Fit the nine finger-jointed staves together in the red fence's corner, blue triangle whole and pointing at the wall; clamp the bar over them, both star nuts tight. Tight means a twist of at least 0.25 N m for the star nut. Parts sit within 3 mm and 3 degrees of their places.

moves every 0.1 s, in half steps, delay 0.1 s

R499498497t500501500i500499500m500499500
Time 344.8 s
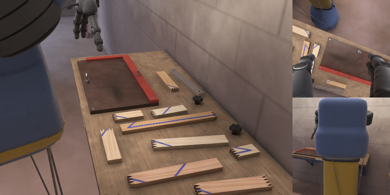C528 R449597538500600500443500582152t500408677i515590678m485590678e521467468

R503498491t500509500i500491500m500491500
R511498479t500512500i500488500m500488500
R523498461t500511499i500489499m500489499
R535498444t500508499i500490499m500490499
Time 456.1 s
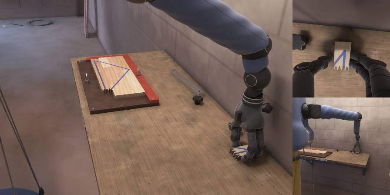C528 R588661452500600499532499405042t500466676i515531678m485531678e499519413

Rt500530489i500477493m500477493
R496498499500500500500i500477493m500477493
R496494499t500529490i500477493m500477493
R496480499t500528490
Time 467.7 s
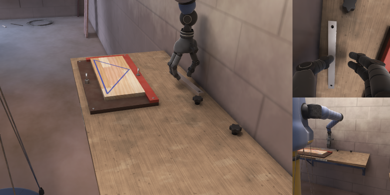C528 R550648577499600500408499460042t500467677i515532678m485532678e504519487

R502510526503500491500
R503514535506500487500
R504520537506500487500
R506522534504500487500
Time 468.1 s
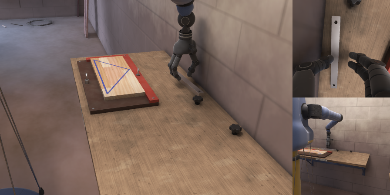C528 R551651582504600502408505460042t500467677i515532678m485532678e503521489

R501522522
R499522510
R500520500
R496516499
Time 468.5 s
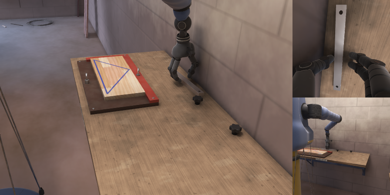C528 R552657587510599504409511460042t500467677i515532678m485532678e502524493

R494508498499500502500
R490502499497500508500
R486502497496500511500
R484504497494500513500
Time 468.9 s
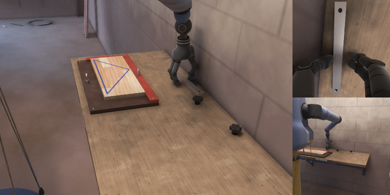C528 R552659586508600503409508460044t500465677i515532678m485532678e502526494

R489502496494500511500t500503499
R491498497495502509500
hold
R496498501499500502500
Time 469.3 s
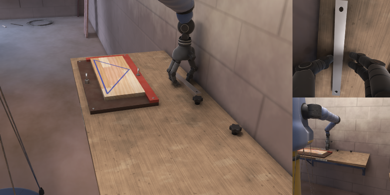C528 R550660585500600500408500461043t500466677i515532678m485532678e501528498

R503500503
R509502505t500502500
Rt500501500
Rt500499500
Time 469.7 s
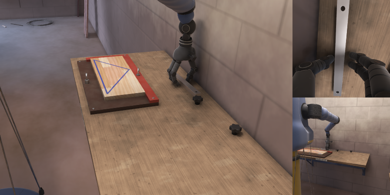C528 R551661586498600500408498461041t500468676i515532678m485532678e500529501

hold
Rt500497501
Rt500503501i500496500m500495500
Rt500511500i500489500m500488500
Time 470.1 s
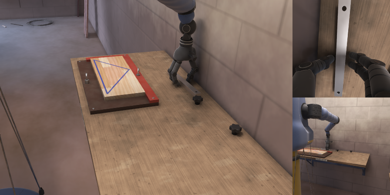C528 R551661586499600500408499461041t500468676i515532678m485532678e500529501

R497498501i500489500
Rt500504499i500498500m500497499
Rt500511496i500493498m500492497
Rt500520492i500487495m500486494
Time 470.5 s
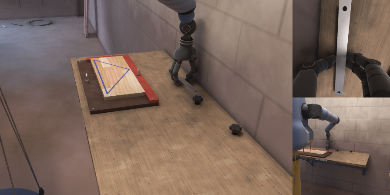C528 R551661586499600500408499461026t500475677i515523678m485523678e500529501

R496496501t500526488i500481492m500480492
R496482501t500526488i500481493m500479492
R496466499t500527487i500479492m500478491
R494438500500502500500t500527488
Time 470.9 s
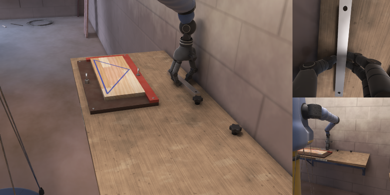C528 R551660586499600500408499461022t500478675i515522677m485522677e500528500

R484420499500508500500m500477492
R456414500500524500500e510456470
R425424498500542500500e514466458
R399454498499556502500e510492457
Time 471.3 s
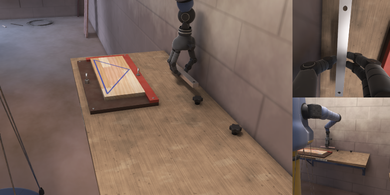C528 R547646586499600500405499469021t500478675i515522677m485522678e502519494

R387482496499564502500
R381496496499566502500t500525489i500480493m500478492
R379498497499568502500
R379496497499570502500
